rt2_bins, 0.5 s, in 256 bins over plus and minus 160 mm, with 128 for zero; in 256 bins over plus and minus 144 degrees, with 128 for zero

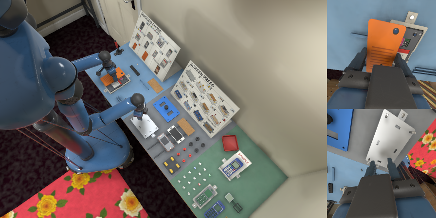R 366 -271 90, -1 0 -100, -81 -59 0, 36. L 392 126 35, 0 0 -100, 0 -100 0, 81. Base. Camera 151 -775 1407, 25 31 -92, 79 -62 0

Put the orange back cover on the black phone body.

0 128 128 128 128 128 128 159 128 115 127 128 129 128 43 128 128 128
